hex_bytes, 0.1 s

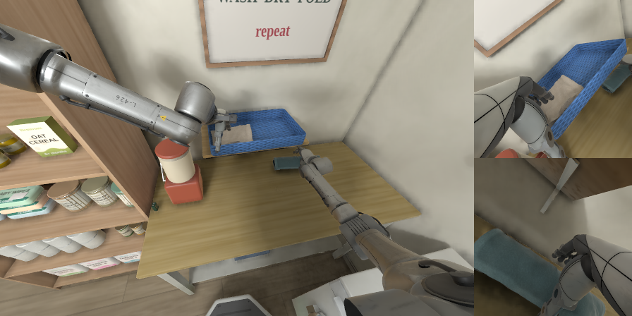R 377 690 702, -3 91 42, -6 -42 91, 103, tips 9 -8 134, 25 111 135, 7 111 135, -12 111 132. L -51 352 482, 5 99 10, -17 11 -98, 104, tips 9 10 133, 25 -110 136, 7 -113 136, -11 -113 131. Base. Camera 757, 0 69 73, 100 0 0

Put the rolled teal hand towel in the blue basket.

8037FA86280080080002B800800800800800800800800800800800800800800800800800800000800800800800800800800800800800800800800800800
